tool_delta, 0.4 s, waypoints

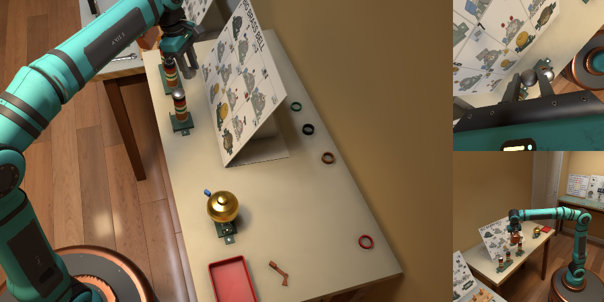R -99 773 828, 24 96 -14, -41 -3 -91, 34. Camera 959, 0 81 58, 100 0 0

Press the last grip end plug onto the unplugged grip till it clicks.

R421433493503525503467
